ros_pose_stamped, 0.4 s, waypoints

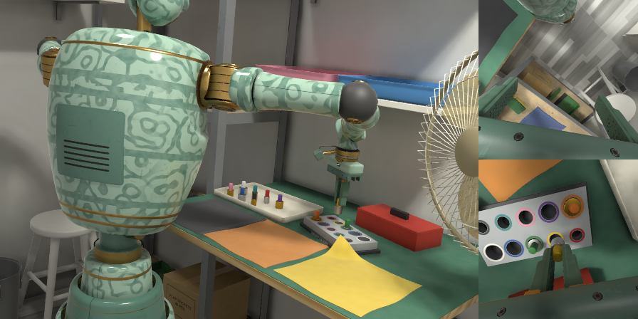R 340 -519 101, 1 2 -100, 75 66 2, 13. L 340 169 233, 0 0 -100, 0 100 0, 110. Base. Camera -1096 -669 519, 93 30 -22, 33 -94 8
right_pose: {position: {x: 0.3404, y: -0.5188, z: 0.1007}, orientation: {x: 0.412, y: 0.911, z: 0.010, w: 0.001}}
right_gripper: {position: 0.0128}
left_pose: {position: {x: 0.3404, y: 0.1690, z: 0.2328}, orientation: {x: 0.001, y: -1.000, z: 0.000, w: 0.000}}
left_gripper: {position: 0.1100}
base: {forward: 0.0000, left: 0.0000, turn_left: 0.000}

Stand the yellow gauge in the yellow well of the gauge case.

right_pose: {position: {x: 0.3393, y: -0.5246, z: 0.0755}, orientation: {x: 0.416, y: 0.909, z: 0.007, w: 0.004}}
right_gripper: {position: 0.0000}
left_pose: {position: {x: 0.3410, y: 0.1691, z: 0.2324}, orientation: {x: 0.001, y: -1.000, z: 0.000, w: 0.000}}
base: {forward: 0.0000, left: -0.0001, turn_left: 0.000}
